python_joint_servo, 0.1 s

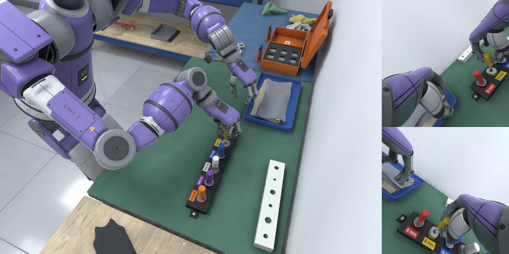R joints 79 11 -71 98 16 -91 72, 525 65 86, 7 1 -100, 100 0 7, 12, tips 15 34 124, 23 62 125, 7 60 125, -10 43 56. L joints 74 64 -60 113 47 -54 38, 527 235 102, 7 -2 -100, -96 26 -7, 35, tips 15 -22 124, 24 -72 125, 6 -72 125, -10 -40 66. Torso joints 437. Base. Camera 648 -516 731, -27 63 -73, 92 40 0
right.servo_j([1.377, 0.189, -1.246, 1.705, 0.274, -1.586, 1.252])
right.gripper.move(0.012)
right.move_thumb(0.015, 0.034, 0.124)
right.move_index(0.023, 0.062, 0.125)
right.move_middle(0.007, 0.060, 0.125)
right.move_ring(-0.010, 0.043, 0.056)
left.servo_j([1.286, 1.115, -1.053, 1.971, 0.821, -0.943, 0.661])
left.gripper.move(0.035)
left.move_thumb(0.015, -0.022, 0.124)
left.move_index(0.024, -0.072, 0.125)
left.move_middle(0.006, -0.072, 0.125)
left.move_ring(-0.010, -0.040, 0.066)
torso.move(0.437)
base.move(0.000, 0.000, 0.000)

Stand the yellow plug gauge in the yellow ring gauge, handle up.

right.servo_j([1.375, 0.189, -1.246, 1.704, 0.272, -1.584, 1.252])
right.gripper.move(0.000)
right.move_thumb(0.015, 0.045, 0.120)
right.move_index(0.023, 0.056, 0.123)
right.move_middle(0.006, 0.056, 0.123)
right.move_ring(-0.010, 0.042, 0.056)
left.move_index(0.024, -0.071, 0.125)
left.move_middle(0.006, -0.071, 0.125)
left.move_ring(-0.010, -0.041, 0.066)
